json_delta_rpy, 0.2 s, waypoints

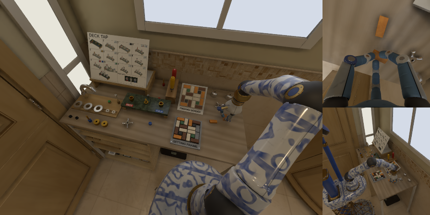R 551 -105 54, 0 0 -100, 100 -5 0, 13, tips 0 -12 145, 15 7 146, -13 6 146. Base. Camera 12 169 752, 58 15 -80, 25 -97 0

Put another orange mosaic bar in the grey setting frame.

{"arm": {"position": {"x": -26.3, "y": 39.5, "z": 4.5}, "rotation": {"roll": 0.0, "pitch": 0.0, "yaw": 0.9}, "grip": 0.00, "thumb": {"thumb_x": 0.0, "thumb_y": 1.4, "thumb_z": -0.6}, "index": {"index_x": -5.5, "index_y": -1.8, "index_z": -2.8}, "middle": {"middle_x": 6.2, "middle_y": -2.4, "middle_z": -2.9}}}
